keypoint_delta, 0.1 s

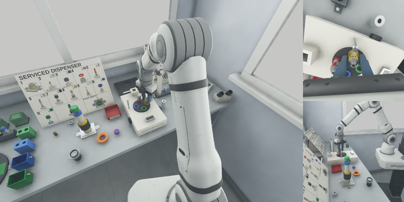R -28 575 568, 0 100 0, 78 0 -62, 30. Base. Camera 1525, 0 72 69, 100 0 0

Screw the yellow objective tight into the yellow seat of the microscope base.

R500499500489501475510500525 B500500500
